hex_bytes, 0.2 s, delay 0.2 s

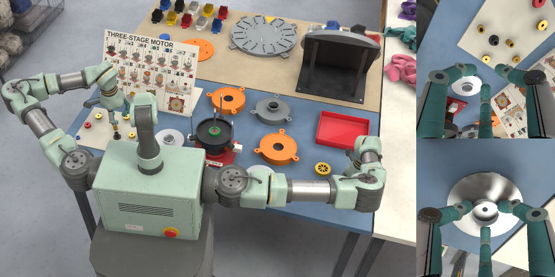R 517 1386 1017, 0 100 0, 96 0 -29, 44, tips 0 -31 146, 26 14 146, -26 15 146. L -346 1243 1263, 2 99 16, -80 -8 59, 33, tips 0 25 147, 21 -12 146, -21 -12 146. Base. Camera 2211, 0 74 68, 100 0 0

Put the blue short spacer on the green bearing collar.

800800800800800800CAA8008008008008008008008008009179DE90682784780AC4B800800800800800800800800800800800800
